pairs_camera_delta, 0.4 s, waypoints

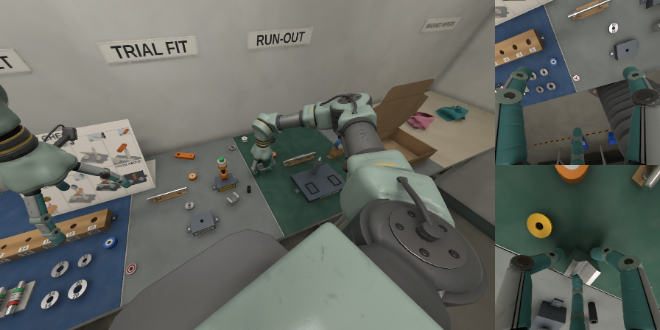R 62 12 798, 0 68 74, 37 69 -63, 47, tips 0 -31 146, 28 16 147, -28 16 147. L -365 78 368, -1 68 73, 83 -40 38, 142, tips 0 82 147, 71 -41 147, -71 -41 147. Base. Camera 615, 0 -68 -73

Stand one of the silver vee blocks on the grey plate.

R: position x=+2 y=+2 z=-4 rotation rx=-0.2 ry=-0.6 rz=-0.6 grip=-1 thumb thumb_x=+0 thumb_y=+0 thumb_z=+0 index index_x=+0 index_y=+0 index_z=+0 middle middle_x=+0 middle_y=+0 middle_z=+0 | L: position x=+0 y=+0 z=+0 rotation rx=-0.1 ry=+0.3 rz=-0.2 | base forward=+1 left=+1 turn_left=+0.0
